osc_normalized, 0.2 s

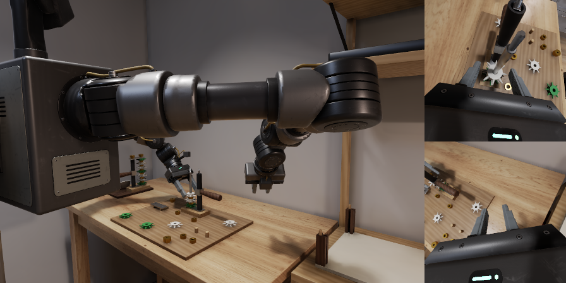R 543 -341 169, 61 36 -70, 50 -86 0, 32. L 607 -9 93, -12 -70 -70, -98 17 0, 63. Base. Camera -258 -667 418, 84 53 -11, 53 -84 -2

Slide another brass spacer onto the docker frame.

[-0.010, 0.076, -0.034, 0.000, 0.000, 0.000, 0.42, 0.003, 0.066, 0.035, 0.000, 0.000, 0.000, -0.28, 0.000, 0.000, 0.000]
